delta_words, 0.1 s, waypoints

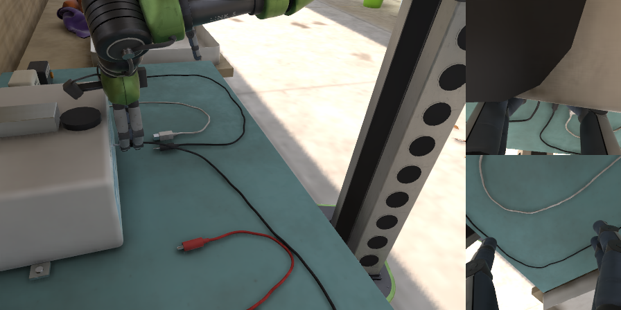R -140 276 805, -3 100 -2, -98 -3 19, 126, tips 0 -75 146, 12 74 147, -12 74 147. L -169 349 519, 0 100 1, -41 -1 91, 7, tips 0 13 145, 12 -10 146, -12 -12 146. Base. Camera 412, 3 58 81, 100 -6 0

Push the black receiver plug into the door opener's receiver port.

R right 0 tipaway 0 L left 1 up 1 tipaway 0 close 7t500481491i500515493m500517492 B499500500
